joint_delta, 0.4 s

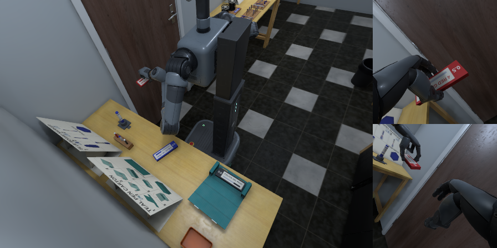R joints -38 55 -15 128 -64 5 96, 385 -169 135, 45 30 -84, 69 48 54, 64, tips 16 6 124, 27 87 125, 6 87 125, -13 40 66. L joints -9 42 -44 137 -29 -58 60, 452 112 178, 45 -6 -89, -88 12 -45, 45, tips 16 -15 124, 26 -77 124, 6 -77 124, -14 -43 56. Torso joints 666. Base. Camera -383 792 1021, 37 -45 -81, -85 -51 -10

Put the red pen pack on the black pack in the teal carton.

R500500500500500500500501t500500500i500500500m500500500r500500500 L500500500500500500500485t501486498i499506499m500506499r500500500 B380500500
